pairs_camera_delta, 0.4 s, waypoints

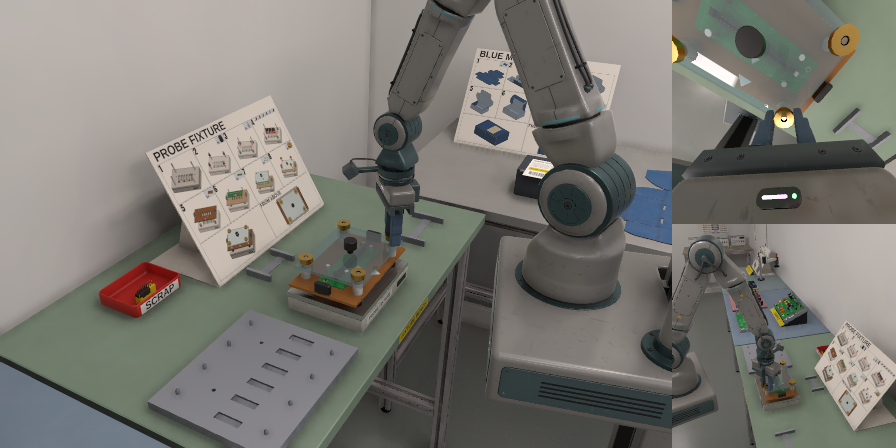R 112 22 1231, 0 87 49, -18 -48 86, 27. Base. Camera 725, 0 -88 -48

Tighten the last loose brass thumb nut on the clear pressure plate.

position x=+0 y=+0 z=-1 rotation rx=+0.5 ry=+49.6 rz=+27.9 grip=-6 | base forward=+0 left=+0 turn_left=+0.0
